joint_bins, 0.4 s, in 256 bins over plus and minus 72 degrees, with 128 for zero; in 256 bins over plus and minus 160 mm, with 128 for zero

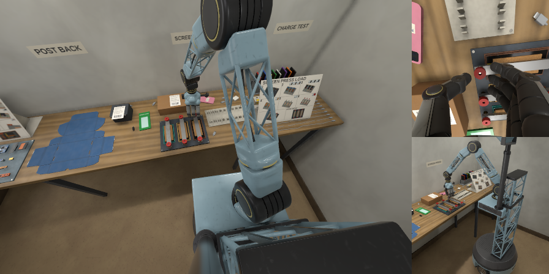R joints -15 35 2 107 -3 38 -155, 671 183 82, 0 -1 -100, -100 10 0, 38, tips 0 -32 176, 30 29 178, 0 29 178, -30 29 178. Torso joints 489. Base. Camera 8 194 805, 52 -7 -85, -14 -99 0

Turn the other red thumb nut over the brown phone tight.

128 130 128 128 128 127 128 61 128 129 128 128 128 128 128 127 128 128 127 128 128 128 128 128
